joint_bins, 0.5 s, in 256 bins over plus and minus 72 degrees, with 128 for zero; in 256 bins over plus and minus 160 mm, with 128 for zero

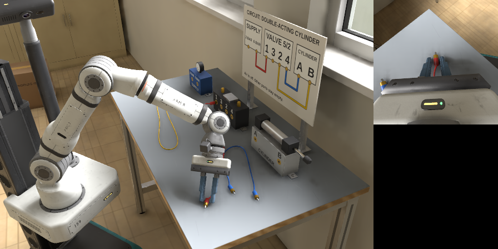R joints -27 31 91 -43 72 119, 613 120 17, 20 -63 -75, -96 -30 0, 22. Torso joints 256. Base. Camera 1007 -526 765, -48 69 -54, 84 54 -6

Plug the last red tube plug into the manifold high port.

128 128 128 128 128 128 1 128 128 128 128
